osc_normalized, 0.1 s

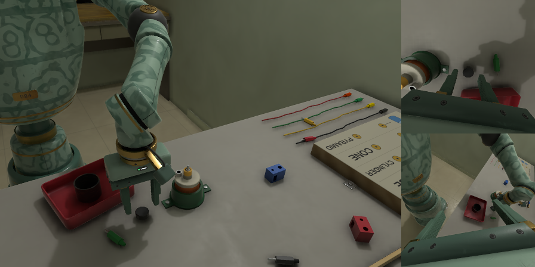R 435 -84 294, -19 72 -66, 72 56 41, 110. L 606 146 42, 0 0 -100, -7 -100 0, 46. Base. Camera 1016 7 484, -70 46 -54, 52 85 5

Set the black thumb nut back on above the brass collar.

[0.000, 0.000, 0.000, 0.000, 0.000, 0.000, -1.00, 0.000, -0.003, -0.039, 0.000, 0.000, -0.057, 0.26, 0.000, 0.000, 0.000]
